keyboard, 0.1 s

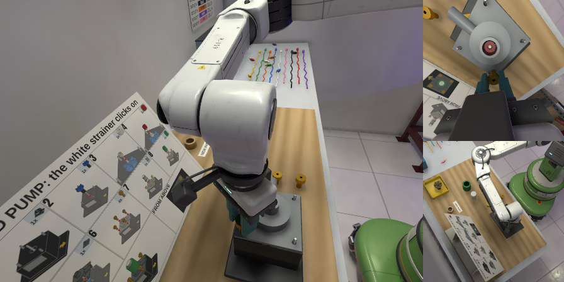R 22 356 205, 0 100 0, 55 0 -83, 24. Base. Camera 494, -6 63 77, 100 10 0

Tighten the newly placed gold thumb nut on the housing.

> e12 x13
